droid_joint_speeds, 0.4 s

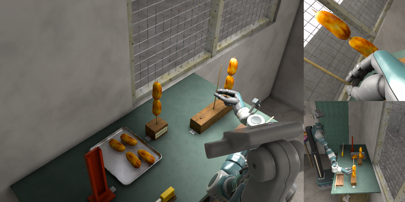R joints 25 16 83 80 62 -60 13, 440 -670 1003, 98 18 3, 18 -98 -4, 1, tips 15 37 125, 24 53 126, 6 54 125, -10 41 61, -21 40 55. Torso joints 744. Base. Camera 20 372 1930, 45 -59 -67, -80 -60 0

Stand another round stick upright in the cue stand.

[0.00, 0.00, 0.01, -0.04, 0.03, 0.01, -0.05, 0.96, -0.003, -0.020, 0.005, 0.002, 0.011, 0.003, 0.000, 0.012, 0.004, 0.000, 0.000, 0.000, 0.000, 0.000, 0.000, 0.000, 0.000, 0.000, 0.000]
